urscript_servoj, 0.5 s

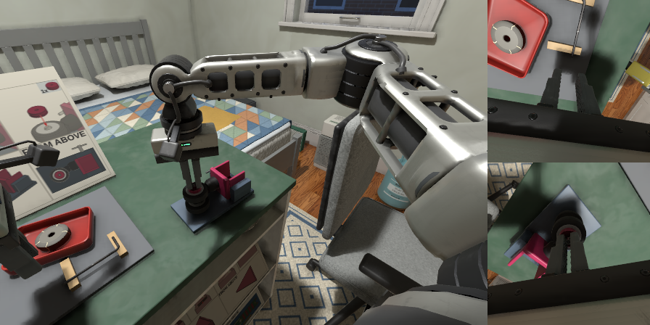R joints 101 37 -97 98 -81 88 79, 455 -146 910, 0 0 -100, 33 94 0, 7. L joints 107 35 -102 106 -77 84 -10, 417 120 921, 0 0 -100, -98 -20 0, 22. Torso joints 329. Base. Camera 113 -48 1216, 67 -44 -60, -55 -84 0
servoj([1.7571, 0.6501, -1.7003, 1.7114, -1.4215, 1.5340, 1.3847]) # right
rq_move(238) # right
servoj([1.8729, 0.6195, -1.7863, 1.8491, -1.3429, 1.4729, -0.1767]) # left
rq_move(203) # left
set_torso([0.329])
set_base([0.000, 0.000, 0.0000])

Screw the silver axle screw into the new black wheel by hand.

servoj([1.7963, 0.6430, -1.7532, 1.7097, -1.3943, 1.5040, 2.4802]) # right
rq_move(255) # right
servoj([1.8713, 0.6195, -1.7876, 1.8500, -1.3451, 1.4709, -0.1760]) # left
set_torso([0.330])
set_base([0.000, 0.000, -0.0001])
